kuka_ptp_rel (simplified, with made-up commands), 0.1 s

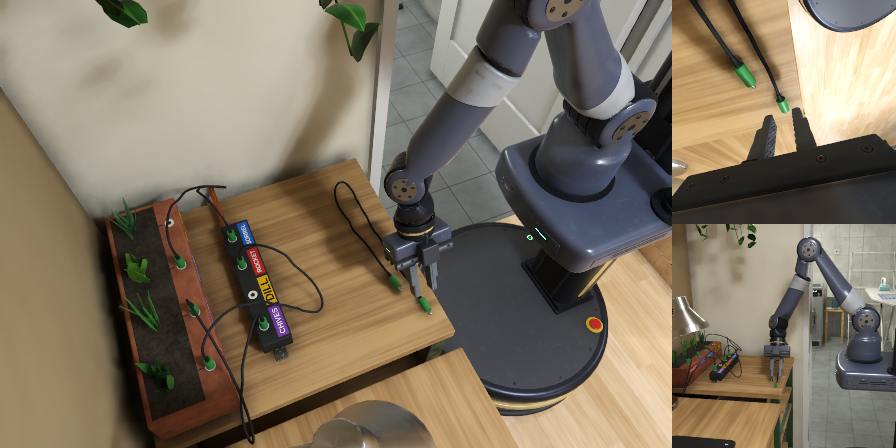R joints 1 45 107 44 39 -131, 426 90 52, -2 44 -90, -100 -5 0, 23. Torso joints 508. Base. Camera 740 435 906, -21 -52 -83, -92 39 0

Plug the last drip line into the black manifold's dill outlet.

PTP_REL {A1 -0.48, A2 0.90, A3 -0.08, A4 0.96, A5 -0.74, A6 -0.68}
